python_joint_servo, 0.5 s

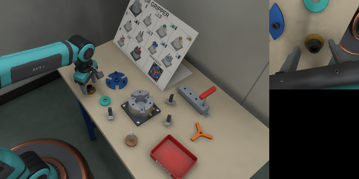R joints -24 -17 127 0 70 -105, 430 164 32, 0 0 -100, -78 -63 0, 66. Camera 324 -507 840, 27 55 -79, 90 -44 0
arm.servo_j([-0.418, -0.293, 2.215, 0.001, 1.219, -1.835])
arm.gripper.move(0.066)

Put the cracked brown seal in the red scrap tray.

arm.servo_j([-0.299, -0.334, 2.107, 0.001, 1.369, -1.953])
